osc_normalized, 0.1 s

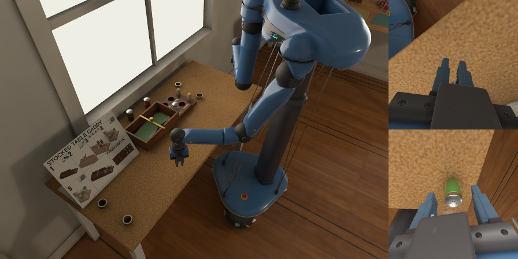R 1 -499 874, -13 6 -99, -48 -88 1, 63. L 538 169 834, 0 0 -100, 100 0 0, 17. Base. Camera 647 1031 2050, -14 -66 -74, -98 20 1

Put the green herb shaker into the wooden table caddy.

[-0.064, 0.050, -0.005, 0.025, 0.031, 0.054, -0.33, 0.000, 0.000, 0.000, 0.000, 0.000, 0.000, 0.64, 0.000, 0.000, 0.000]
